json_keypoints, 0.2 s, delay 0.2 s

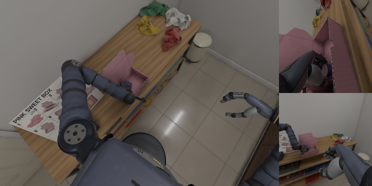R 458 -201 1199, -35 58 -73, 73 66 17, 40, tips 15 19 124, 21 74 125, 4 75 126, -12 75 122, -27 77 110. L 405 331 887, -11 43 -90, -94 -34 -5, 48, tips 15 -15 124, 21 -77 125, 4 -79 126, -12 -72 122, -27 -74 109. Base. Camera 164 33 1749, 29 21 -93, 49 -87 -4
{"right": {"points": [500.2, -271.0, 1287.1, 436.3, -221.0, 1193.8, 480.3, -181.3, 1204.3], "thumb": [15.1, 19.3, 124.2], "index": [20.9, 74.5, 125.5], "middle": [3.9, 74.5, 125.6], "ring": [-12.4, 75.2, 121.7], "little": [-27.1, 76.8, 109.6]}, "left": {"points": [417.7, 279.3, 995.2, 373.3, 318.9, 885.7, 436.7, 342.1, 889.2], "thumb": [14.6, -15.4, 124.4], "index": [21.2, -77.1, 125.4], "middle": [3.7, -78.9, 125.6], "ring": [-12.0, -71.8, 121.8], "little": [-27.5, -74.2, 109.4]}, "base": [0.0, 0.0, 0.000]}

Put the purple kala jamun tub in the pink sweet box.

{"right": {"points": [500.4, -270.9, 1287.0, 436.2, -221.0, 1193.7, 480.6, -181.0, 1204.3], "thumb": [15.0, 19.7, 124.3], "index": [20.9, 74.7, 125.6], "little": [-27.1, 76.9, 109.6]}, "left": {"points": [416.1, 279.1, 993.6, 366.6, 316.9, 883.8, 440.0, 343.7, 887.8], "thumb": [14.5, -8.7, 124.3], "index": [21.2, -84.2, 125.4], "middle": [3.7, -85.5, 125.6], "ring": [-12.0, -81.3, 121.8], "little": [-27.4, -83.6, 109.4]}, "base": [0.2, 0.0, 0.000]}
